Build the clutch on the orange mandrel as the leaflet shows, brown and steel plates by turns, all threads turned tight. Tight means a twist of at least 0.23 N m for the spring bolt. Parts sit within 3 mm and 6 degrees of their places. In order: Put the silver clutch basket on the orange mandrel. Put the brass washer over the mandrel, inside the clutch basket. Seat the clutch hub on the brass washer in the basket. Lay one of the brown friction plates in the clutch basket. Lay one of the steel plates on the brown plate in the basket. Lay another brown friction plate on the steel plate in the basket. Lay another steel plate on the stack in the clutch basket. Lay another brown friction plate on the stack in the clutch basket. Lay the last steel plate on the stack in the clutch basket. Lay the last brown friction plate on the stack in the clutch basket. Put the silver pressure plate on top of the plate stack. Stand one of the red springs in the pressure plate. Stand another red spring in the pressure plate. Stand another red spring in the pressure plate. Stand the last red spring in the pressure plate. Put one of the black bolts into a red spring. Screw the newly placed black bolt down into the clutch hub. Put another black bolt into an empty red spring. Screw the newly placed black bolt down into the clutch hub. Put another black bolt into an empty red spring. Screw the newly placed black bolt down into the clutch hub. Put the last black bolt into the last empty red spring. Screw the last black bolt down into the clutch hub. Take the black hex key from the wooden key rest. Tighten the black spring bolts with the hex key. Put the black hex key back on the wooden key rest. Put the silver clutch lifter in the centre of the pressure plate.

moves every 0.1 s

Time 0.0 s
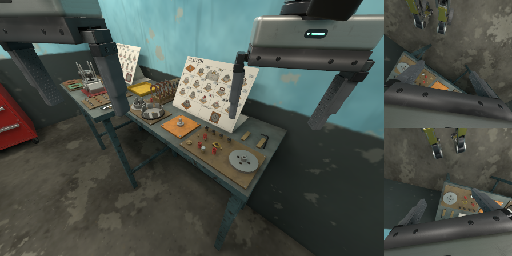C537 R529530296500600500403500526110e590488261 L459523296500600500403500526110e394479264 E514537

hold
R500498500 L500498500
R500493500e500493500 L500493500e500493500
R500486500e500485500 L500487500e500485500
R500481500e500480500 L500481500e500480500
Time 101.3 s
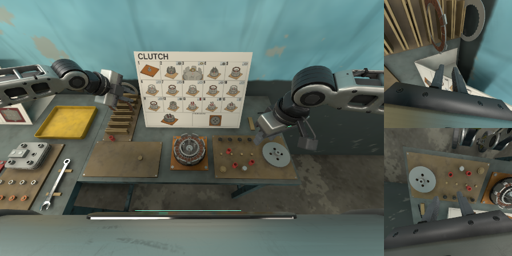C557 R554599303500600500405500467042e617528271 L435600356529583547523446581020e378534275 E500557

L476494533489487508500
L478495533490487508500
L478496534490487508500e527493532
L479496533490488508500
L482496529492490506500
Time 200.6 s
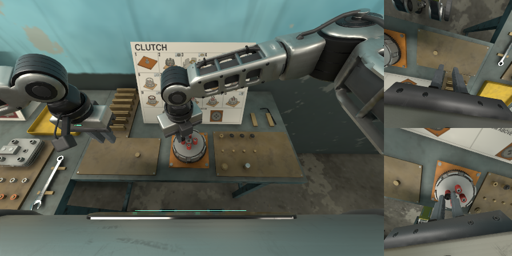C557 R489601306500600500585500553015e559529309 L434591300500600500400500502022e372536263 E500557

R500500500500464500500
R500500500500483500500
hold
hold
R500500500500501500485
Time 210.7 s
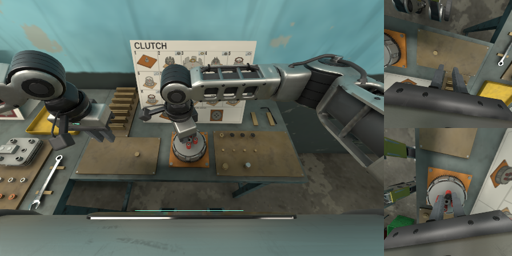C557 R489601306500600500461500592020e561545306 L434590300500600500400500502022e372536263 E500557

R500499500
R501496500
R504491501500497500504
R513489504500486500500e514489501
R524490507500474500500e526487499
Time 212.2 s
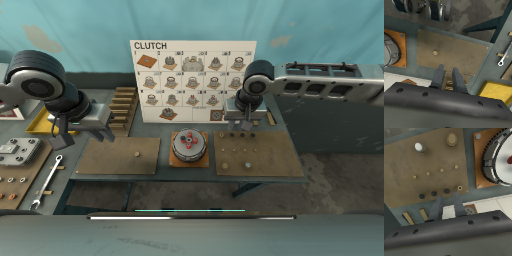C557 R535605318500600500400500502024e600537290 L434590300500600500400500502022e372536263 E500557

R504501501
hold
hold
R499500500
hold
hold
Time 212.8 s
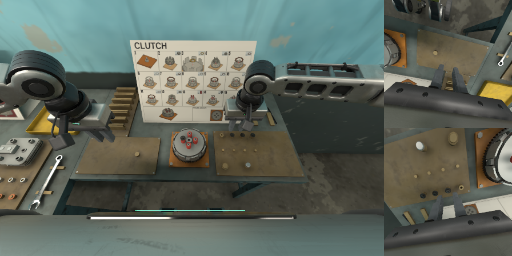C557 R536606318500600500400500502024e601537290 L434590300500600500400500502022e372536263 E500557

hold
R500503500
R500506500
R500511500
R500515501
R500516501
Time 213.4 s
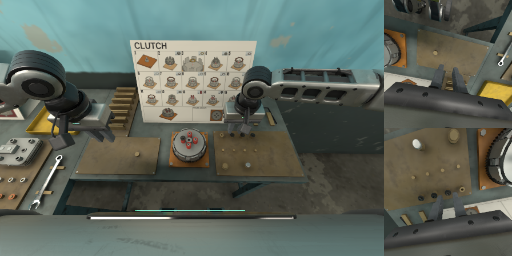C557 R536610318500600500400500502024e600539290 L434590300500600500400500502022e372536263 E500557

R500515500
R500511500
R500507500
hold
R500501500
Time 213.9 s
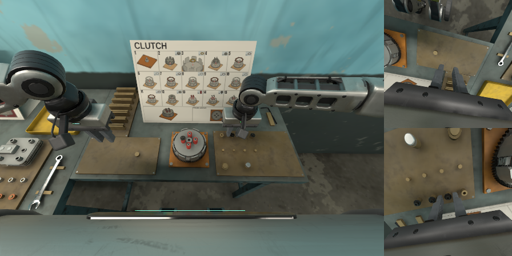C557 R536615318500600500400500502024e599542290 L434590300500600500400500502022e372536263 E500557

R500500500500500500476
hold
hold
hold
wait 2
R500497500
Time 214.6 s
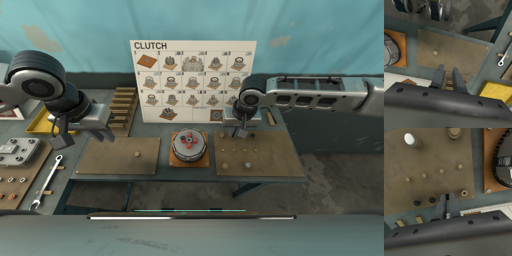C557 R536615318500600500400500502008e599542290 L434590300500600500400500502022e372536263 E500557

R500494500500497500500
R500490500500483500500
R500487500500466500500
R500486500500454500500e501485503
R498485500500448500500
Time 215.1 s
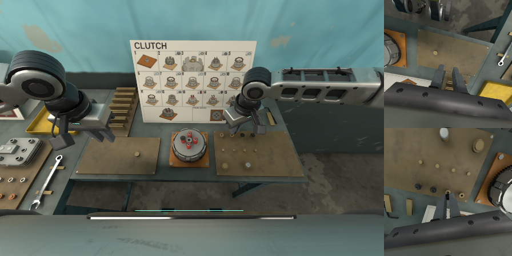C557 R536609318500600500414500449008e600537291 L434590300500600500400500502022e372536263 E500557

R494485498500445500500
R489487496499445500500
R484489495500445500500
R481490493500445500500e487492511
R479491493500445500500e486490512
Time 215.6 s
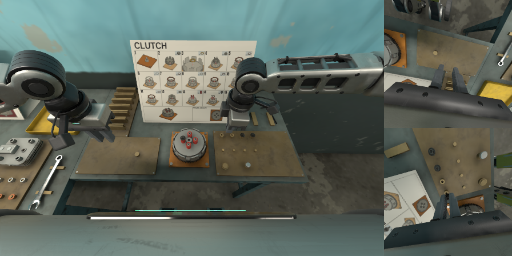C557 R528602315500600500502500400008e596532295 L434590300500600500400500502022e372536263 E500557

R479491493500445500500e484490512
R479491492500445500500
R478491493500445500500
R478491493500445500500
R479491493500445500500
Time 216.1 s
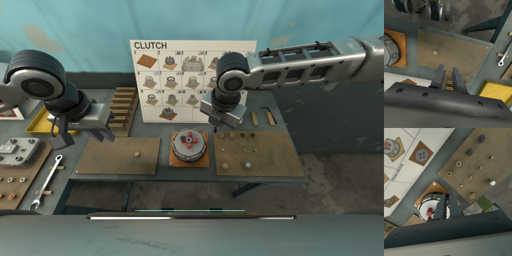C557 R516597311500600500588500452008e587528301 L434590300500600500400500502022e372536263 E500557

R479491493500445500500
R478491493499445500500e481492509
R478492492499445500500e480490509
R479494493500445501500
R480497494500445501500
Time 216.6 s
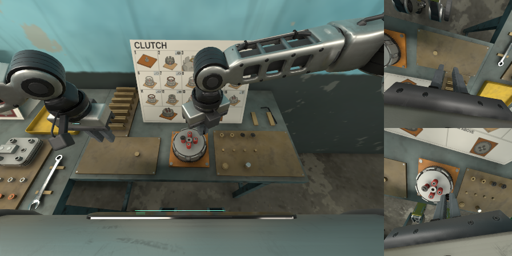C557 R504593307500600500585500552008e576525306 L434590300500600500400500502022e373536263 E500557

R483500495500446500500
R488504496500450500500
R493506497500458500500e492501502
R498507499500476501500e495499501
R499506500500492501500e498500500
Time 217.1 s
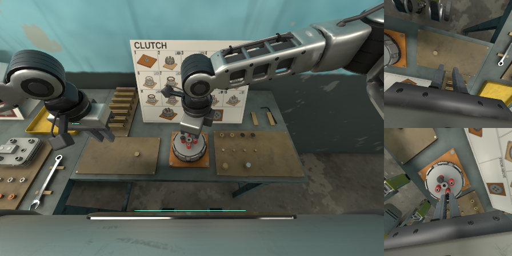C557 R500595306500600500531500595008e570525307 L434590300500600500400500502022e372536263 E500557

R500504501500499500500e500502500
R500502500e500503500
hold
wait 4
R501500500
hold
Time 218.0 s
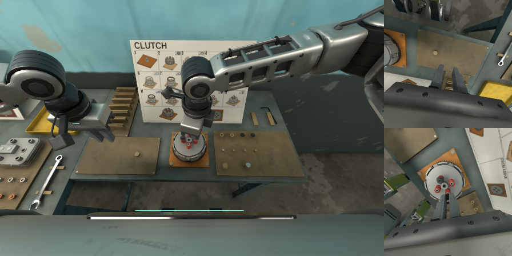C557 R500596306500600500531500595008e570526307 L434590300500600500400500502022e372536263 E500557

hold
hold
R500500499
R499500499
hold
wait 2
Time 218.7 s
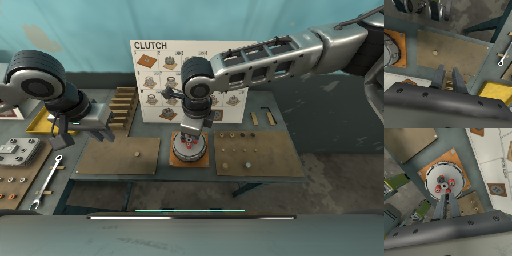C557 R500596306500600500531500595008e570526307 L434590300500600500400500502022e372536263 E500557

R500502500
R500503500
R500505500
R500506500
R500506500
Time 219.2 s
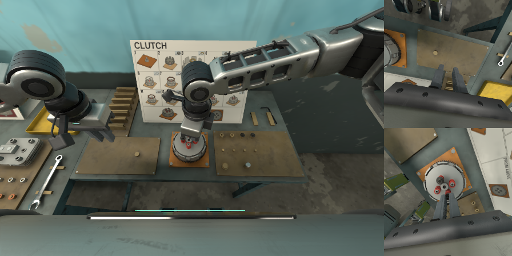C557 R500599306500600500531500595008e570527307 L434590300500600500400500502022e372536263 E500557

R500504500
hold
hold
R500500500500517500500
R500500500500535500500
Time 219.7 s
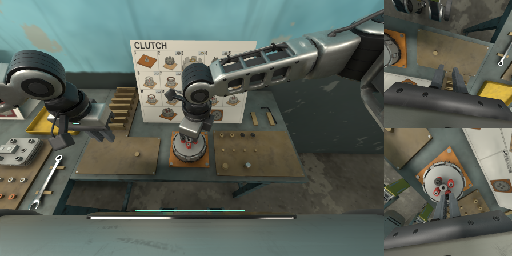C557 R500599306500600500547500588008e570528307 L434590300500600500400500502022e372536263 E500557

R500500500500546500500
R500500500500551500500e499502500
R500500500500554500500
R500500499500554499500
R500500499500554499500
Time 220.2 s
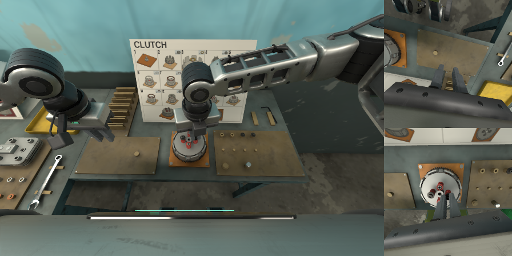C557 R500599306500600500600500510008e570530307 L434589299500600500400500502022e372536263 E500557

R500500500500554500500
R500500500500555500500
R500500500500555500500e501505499
R500500500500554500500
R500500500500554500500
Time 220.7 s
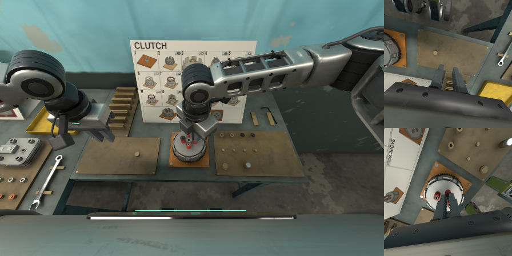C557 R500600306500600500559500419008e571534307 L434590300500600500400500502022e372536263 E500557

R500500500500555500500
R500500500500555500500e501505499
R500500500500554500500
R500500500500554500500
R500500500500555500500
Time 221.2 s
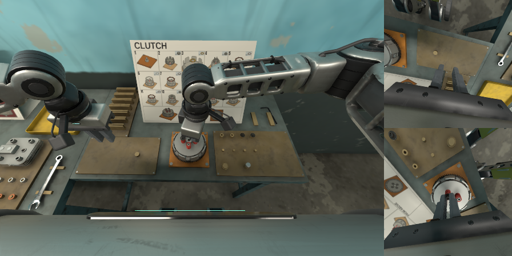C557 R500600306500600500461500408008e571538306 L434590300500600500400500502022e372536263 E500557

R500500500500555500500e500505499
R500500500500554500500
R500500500500554500500
R500500500500554500500
R500500499500554500500
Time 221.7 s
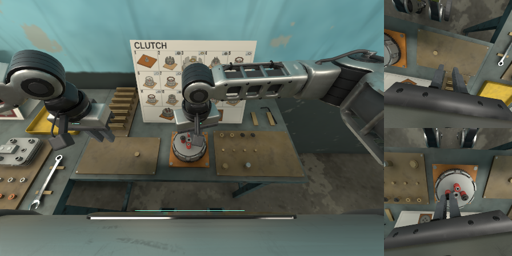C557 R500600306500600500401500487008e572542305 L434590300500600500400500502022e372536263 E500557

R500500499500555500500
R500500500500555500500e499507498
R500500500500554500500
R500501499500553500500
R500500499500549500500
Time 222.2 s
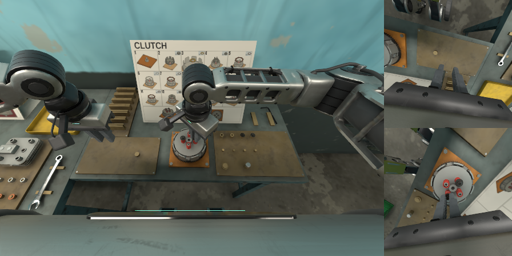C557 R500600306500600500437500578008e572548303 L434590300500600500400500502022e372536263 E500557

R500500500500541500510
R500500500500524500507
R500501500500505500500
R500501500500483500500e500494502
R500500500500464500500
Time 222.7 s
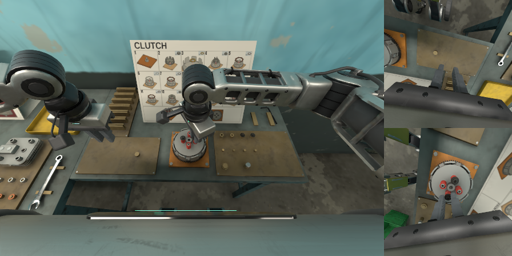C557 R500600306500600500446500584015e572550302 L434590300500600500400500502022e372536263 E500557

R500499500500451500500
R500500500500445500500
R500500500500442500500e500487504
R500500500500441500500
R500499500500442500500
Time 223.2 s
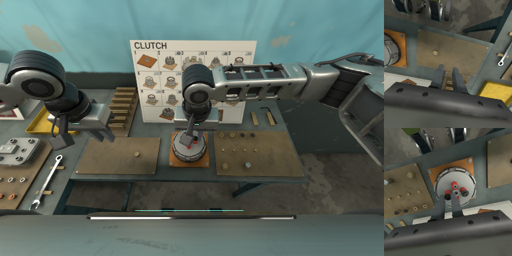C557 R500600306500600500400500494015e572544304 L434590300500600500400500502022e372536263 E500557

R500500500500442500500
R500500500500442500500
R500500500500442500500e499488503
R500499500500441500500
R500500500500441499500
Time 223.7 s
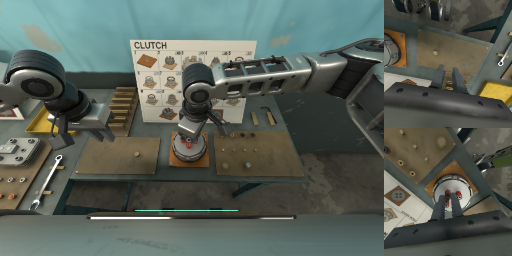C557 R500599306500600500462500408015e572538306 L434590300500600500400500502022e372536263 E500557

R500500500500442499500
R500500500500442500500
R500500500500442500500
R501500500500442500500e500491501
R500499500500441500500
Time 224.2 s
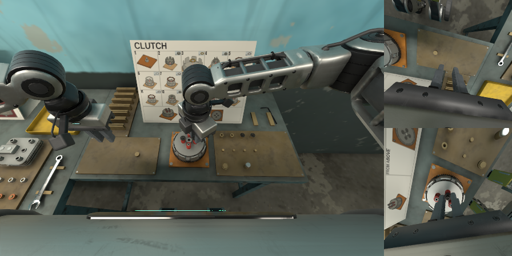C557 R500600306500600500565500424015e571535306 L434590300500600500400500502022e372536263 E500557

R500499500500441500500
R500501500500442500500
R500500501500442500500
R500499501500441500500e499492501
R500500500500442500500
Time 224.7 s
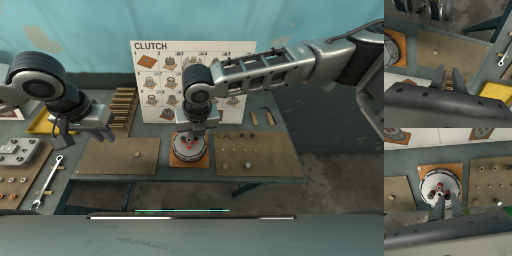C557 R500600306500600500597500525015e571531307 L434590300500600500400500502022e372536263 E500557

R500500499500448500500
R500500500500457500500
R500500500500474500500
hold
hold
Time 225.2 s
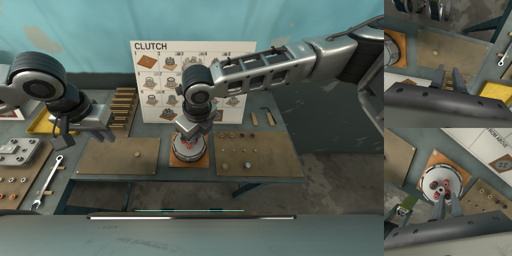C557 R500600306500600500571500570015e570530307 L434590300500600500400500502022e372536263 E500557

hold
R500500500500500500485
hold
hold
hold
R500500500500510500500
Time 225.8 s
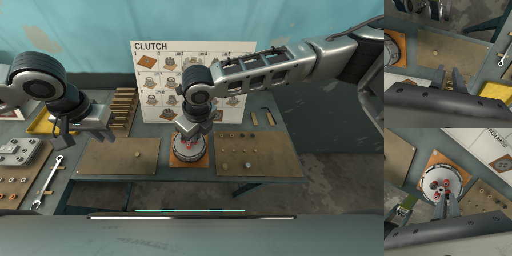C557 R500600306500600500571500570009e570530307 L434590300500600500400500502022e372536263 E500557

R500500500500528500500e501500500
R500500500500543500500
R500500500500552500500
R501500500500557500500e503505499
R501500500500559500500
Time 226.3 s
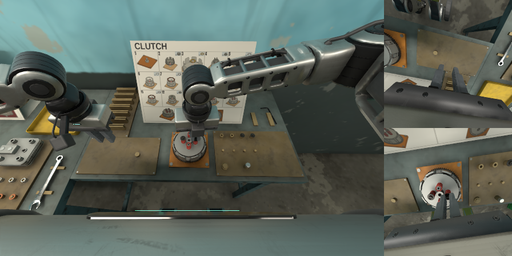C557 R500600306500600500600500497009e571532307 L434590300500600500400500502022e372536263 E500557

R500500500500559500500
R500500500500558500500e500504500
R501500500500558500500
R501500500500558500500
R501500500500559500500
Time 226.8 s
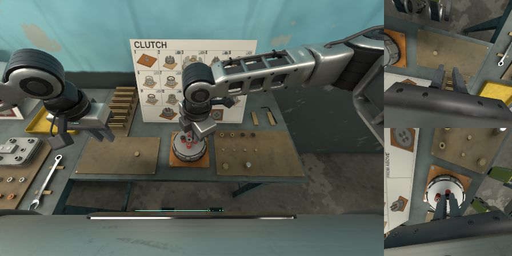C557 R500599306500600500542500409009e572534306 L434589299500600500400500502022e373536263 E500557

R501500500500559500500
R501500500500558500500e501507498
R501500500500558500500
R501500500500559500500
R501500500500559500500e499506499
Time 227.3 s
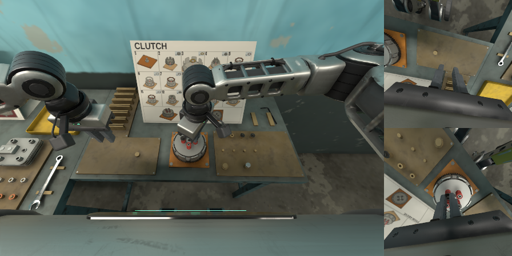C557 R500600306500600501437500422009e572540305 L434590300500600500400500502022e372536263 E500557

R501500500499558500500
R501500500499558500500
R501500500500559499500
R501500500500559499500
R500500500500558500500e500510497
